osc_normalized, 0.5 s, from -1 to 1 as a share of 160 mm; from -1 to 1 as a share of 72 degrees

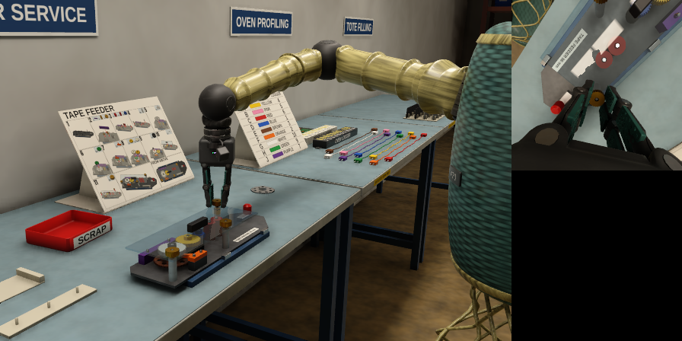R 676 -252 92, 0 0 -100, 100 -2 0, 22. Base. Camera 550 985 488, 3 -97 -25, -100 -3 2

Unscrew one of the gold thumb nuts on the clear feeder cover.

[0.003, 0.002, 0.002, -0.002, -0.001, 0.734, 0.72, 0.000, 0.000, 0.000]
